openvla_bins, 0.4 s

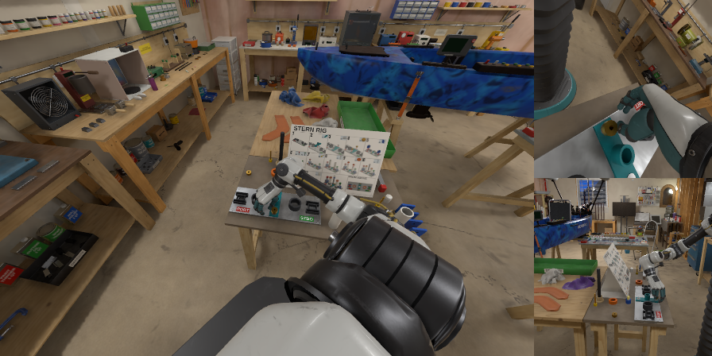R 1 133 752, 0 68 73, -91 30 -29, 20, tips 10 34 122, 23 69 125, 7 70 126, -10 40 65, -22 39 59. Base. Head -41 47. Camera 1546, 0 -68 -73

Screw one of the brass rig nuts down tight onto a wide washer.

141 133 123 128 92 88 91 130 124 129 128 128 128 128 128 128 128 128 128 128 128 128 128 128 128 128 128
